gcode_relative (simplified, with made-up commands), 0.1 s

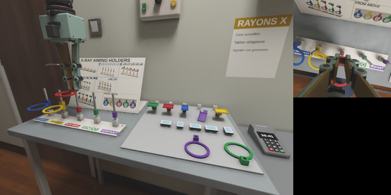R 551 46 171, 0 0 -100, 7 -100 0, 15. Camera 135 -400 284, 90 30 -31, 31 -95 -1

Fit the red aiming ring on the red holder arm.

G91 G1 X0.1 Y0.0 Z-10.2 A0.0 B0.0 C0.0 S0.1
